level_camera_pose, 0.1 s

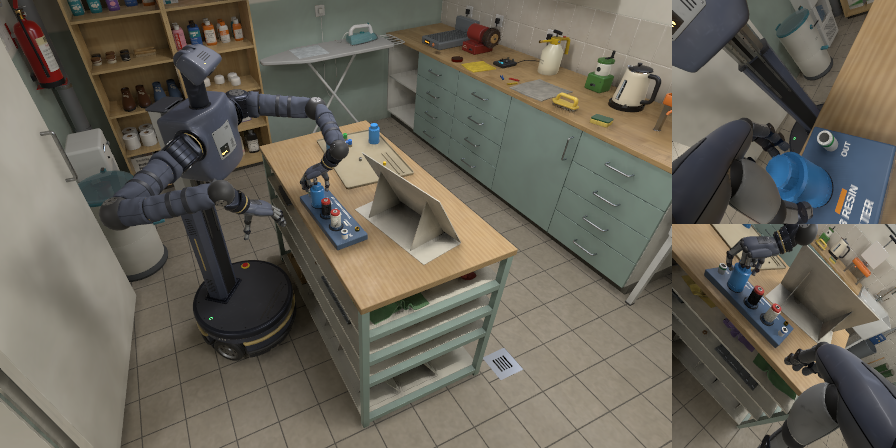R -277 837 1022, 0 100 0, 78 0 63, 96, tips 15 -12 123, 21 106 124, 4 106 125, -13 107 122, -28 104 102. L -129 964 1423, -1 100 0, 98 1 -19, 65, tips 20 -6 125, 23 -87 125, 5 -85 126, -10 -42 58, -22 -41 52. Base. Camera 1930, -3 63 78, 100 5 0
R431709505500600500578500563096t500500500i500500500m500500500r500500500l500500500 L468741606499600500598501481065t500500500i500500500m500500500r500500500l500500500 B500500500

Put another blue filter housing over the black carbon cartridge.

L468740606499600500598501481069t496502500i500499500m501496500r500501506l501501505
